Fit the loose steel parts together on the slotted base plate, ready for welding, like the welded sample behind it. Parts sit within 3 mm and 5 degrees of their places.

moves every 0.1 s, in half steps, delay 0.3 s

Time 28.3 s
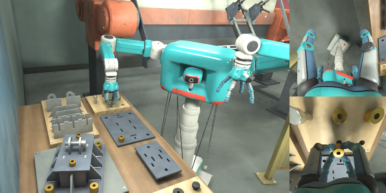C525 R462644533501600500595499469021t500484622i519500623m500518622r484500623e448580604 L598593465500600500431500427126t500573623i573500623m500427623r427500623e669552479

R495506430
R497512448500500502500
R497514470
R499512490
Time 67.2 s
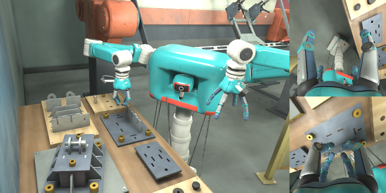C525 R479623491502600500571498571027t500479623i520500623m500520623r480500623e436574550 L579593432500600500431500427126t500573623i573500623m500427623r427500623e649552446

R438500482500538502500
R438500482500538502500
R440500482500536502500
R438500484500536502500
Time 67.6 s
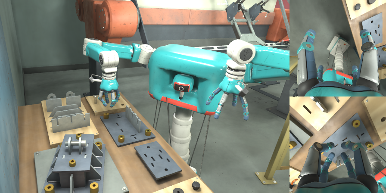C525 R465623487502600500588498548027t500479623i520500623m500520623r480500623e434574553 L579593432500600500431500427126t500573623i573500623m500427623r427500623e649552446

R438500484498536500500
R438500482498536500500
R440500482500536502500
R440500482500536502500
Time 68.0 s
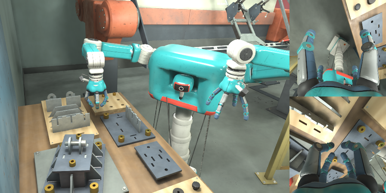C525 R451624483501600501598498521027t500479623i520500623m500520623r480500623e434575554 L579593432500600500431500427126t500573623i573500623m500427623r427500623e649552446

R438500482500536502500
R438504482500536502500
R444506483498534502500
R459512488498526500500
